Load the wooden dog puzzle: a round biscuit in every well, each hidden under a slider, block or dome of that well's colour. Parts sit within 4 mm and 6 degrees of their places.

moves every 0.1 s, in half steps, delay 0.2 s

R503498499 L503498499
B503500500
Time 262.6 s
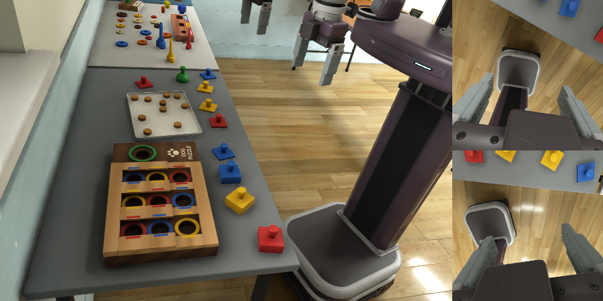C536 R533580535499600500454499589094e574467526 L560575440500600500454500589094e612471436

B511502501
B521504502
B532505503
B541506504
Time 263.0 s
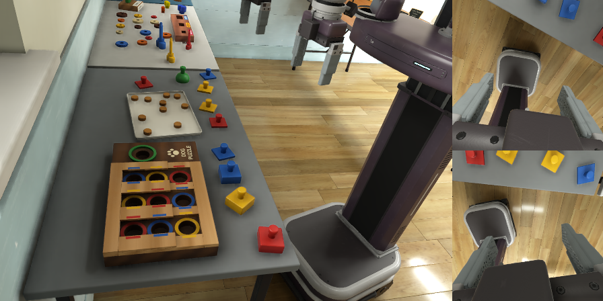C536 R531580533499600500454500589094e572467524 L559574439499600499454500589094e611471435

B549507505
B555509505
B559509505
B561510506
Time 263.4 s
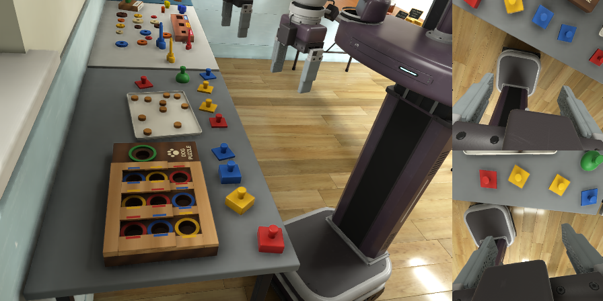C536 R514580520499600500453500588094e558467513 L543575425500600500453500588094e597471424

B561510506
B559509506
B555508505
B550508504
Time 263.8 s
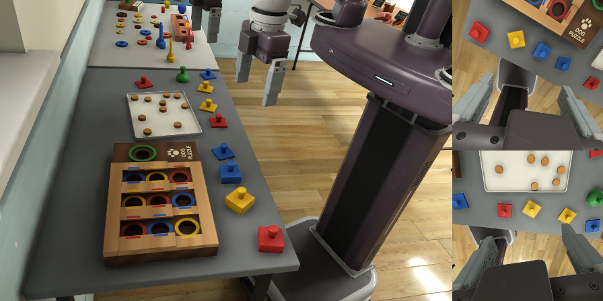C536 R492580501499600500451499587094e536467496 L522575407500600500451500587094e577471407

B543507504
B534505504
B523503503
B513502501
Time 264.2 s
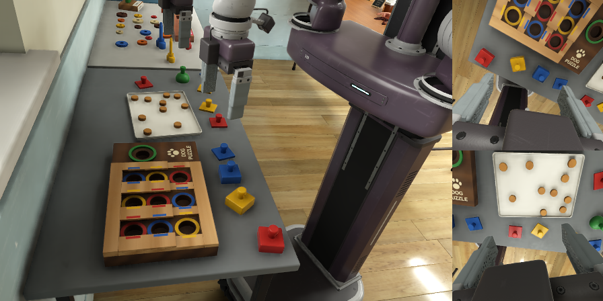C536 R474580486500600500450499587094e518467481 L506575393500600500450500587094e560471393

hold
hold
hold
hold
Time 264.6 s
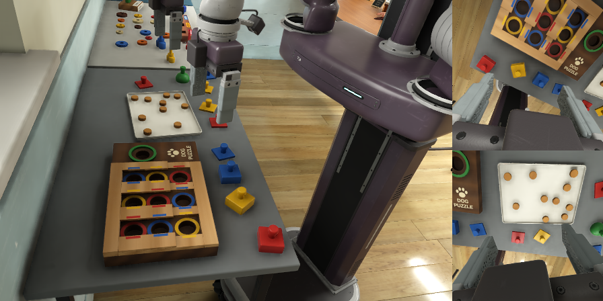C536 R471580483499600500450500586094e513467476 L503575390500600500450500586094e555471389

hold
hold
hold
hold
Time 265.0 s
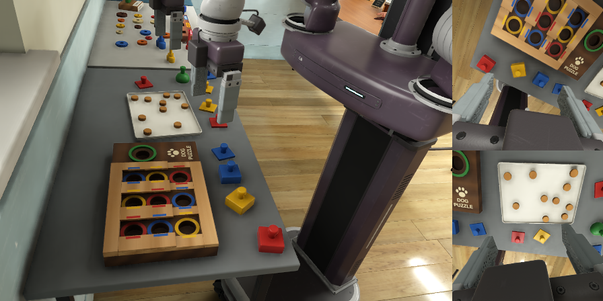C536 R471580483499600500450500586094e512467476 L503575390500600500450500586094e555471389

R502498497500494500500
R498500492500488500500
R493506484500478500500
R491510479500468500500
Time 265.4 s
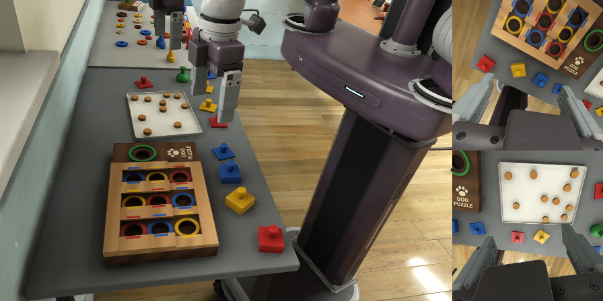C536 R471580483499600500447500585094e512468476 L503575390500600500450500586094e555471389

R490516476500464500500
R489520475500464500460
R489522475499464502460
R490522476499464502460
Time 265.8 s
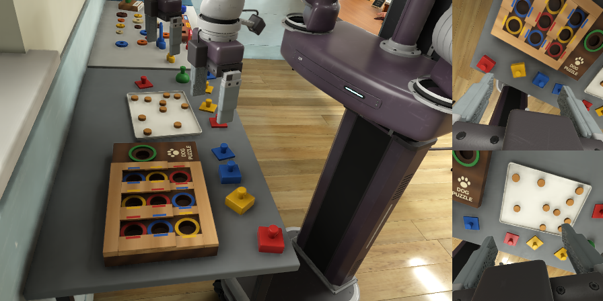C536 R468584478500600500429500570094e509470474 L503575390500600500450500586094e555471389

R489522475500464500476
R489524475500464500500
R489524475499462502500
R490524476499462502500
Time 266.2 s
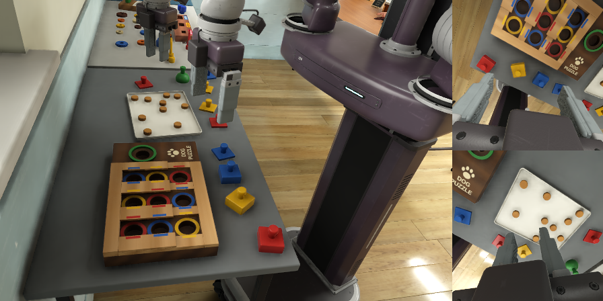C536 R465589473500600500412500548034e505474471 L503575390500600500450500586094e555471389

R490522476500464500500
R491522474500464500500
R489518475499464502500
R490512478499466502500
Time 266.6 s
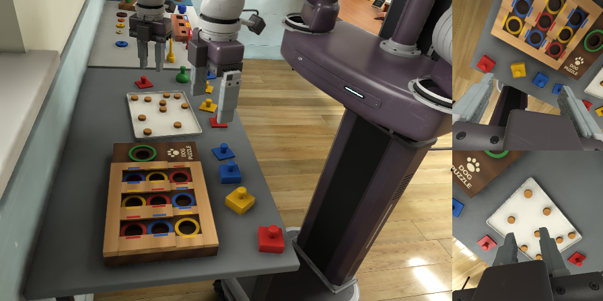C536 R462595468500600500402500521034e500479468 L503575390500600500450500586094e555471389

R494506483500476500500
R497500489500484500500
R500498496
hold
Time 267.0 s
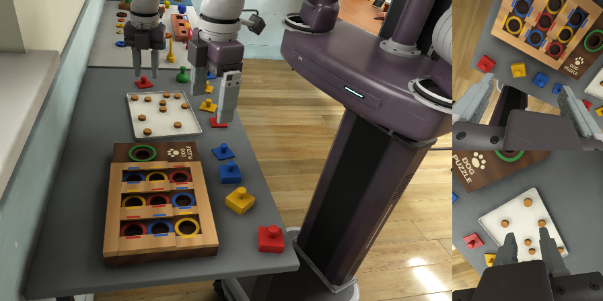C536 R459598463500600500400500499034e498482465 L503575390500600500450500586094e555471389

R503498499
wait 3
R504496500 L504498498
R505496498 L505498498
R505496498
hold
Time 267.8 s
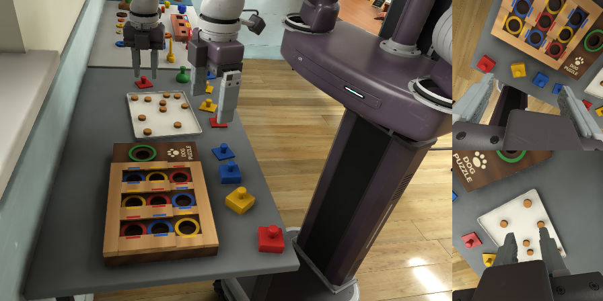C536 R459598463500600500400500497034e498482465 L503575390500600500450500586094e555471389

hold
hold
R503504499e497508501 L503504499e498508499
R503516499e497518501 L503516499e500518500
R503528499e499532502 L503528499e500532500
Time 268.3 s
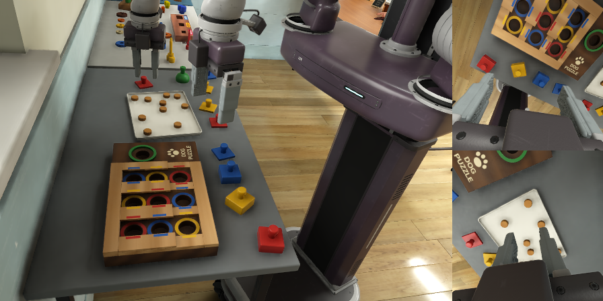C536 R460597463500600500400500497034e498482465 L503575390500600500450500586094e555471389

R501538498e499542502 L503538499e498540499
R501548498e496548500 L503548499e494546499
R503548499e495548502 L503548499e494546499
R502542501e497544501 L503542499e498544499
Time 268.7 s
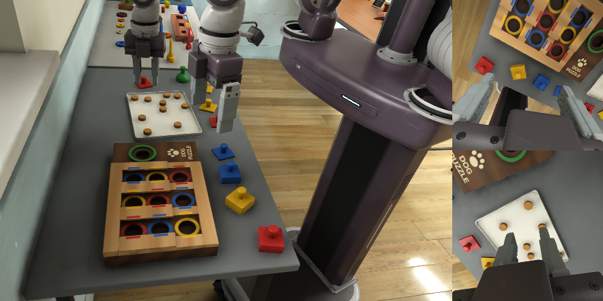C536 R460604463500600500400500497034e498488465 L503581390500600500450500586094e555477389

R502536501e500540500 L503538499e500542500
R503536499e500540500 L503538499e498542499
R503534499e500540500 L503536499e500540500
R503536499e500540500 L503536499e500540500
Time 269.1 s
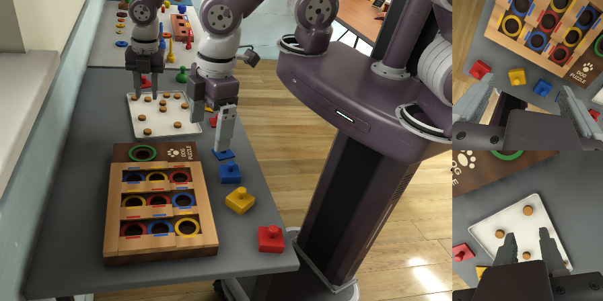C536 R460614463500600500400500497034e497498465 L503591390500600500450500586094e554487389

R503538499e500540500 L503538499e498540499
R503538499e500540500 L503538499e498540499
R503536499e500540500 L503536499e500540500
R503538499e500542500 L503538499e498542499
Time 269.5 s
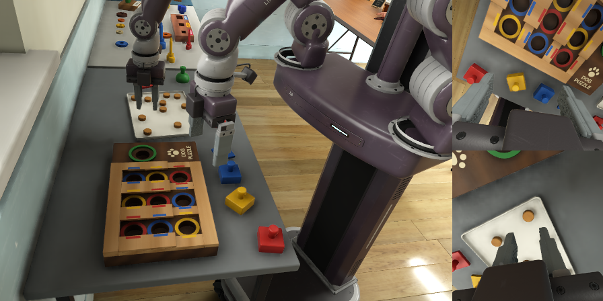C536 R460623463500600500400500497034e497507465 L503600390500600500450500586094e554495389

R503538499e500542500 L503540499e498542499
R501536498e500540500 L503538499e500542500
R501532498e502536501 L503532499e503538499
R503524499e504530500 L503522499e504532500
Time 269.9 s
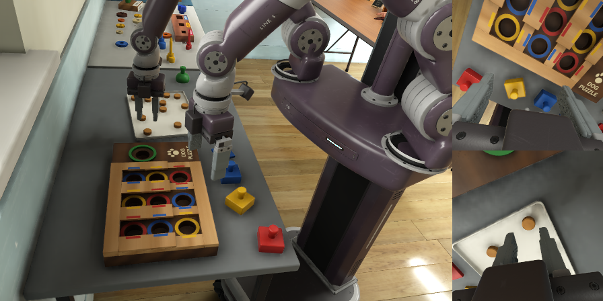C536 R460632463500600500400500497034e497516465 L503609390500600500450500586094e554504389

L503510499e503518499
L503502499
hold
hold
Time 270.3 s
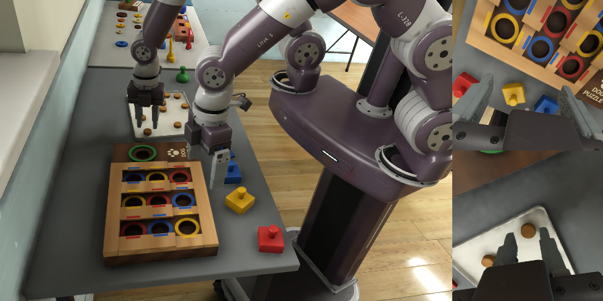C536 R460637463500600500400500497034e498522465 L503614390500600500450500586094e555510389

R502500501
hold
R503504499
R501512498
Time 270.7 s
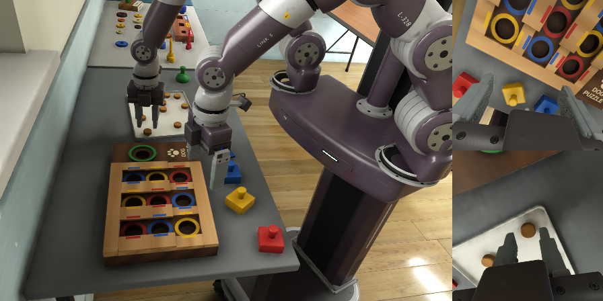C536 R460637463500600500400500497034e498522465 L503614390500600500450500586094e555510389

R501518498
R501520498
R501516498
R503508499
